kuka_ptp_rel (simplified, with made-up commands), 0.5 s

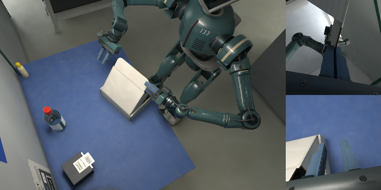R joints 68 49 -60 113 -126 81 46, 548 -191 214, 62 12 -78, 18 -98 0, 26. L joints 58 60 -71 111 -13 30 46, 451 71 246, 20 -98 -1, 78 16 61, 2. Torso joints 382. Base. Camera 847 426 1136, -34 -32 -89, -80 60 9

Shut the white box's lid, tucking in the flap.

R: PTP_REL {A1 9.41, A2 -21.90, A3 -4.21, A4 -28.35, A5 8.36, A6 11.34, A7 -6.80}
R: GRIP(1.9)
L: GRIP(0.0)
